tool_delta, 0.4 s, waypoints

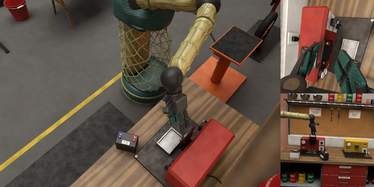R 182 864 428, 24 89 -38, -57 44 69, 49. Camera 1171, 1 83 56, 100 -1 0

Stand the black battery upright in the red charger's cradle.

R545547509481521519508
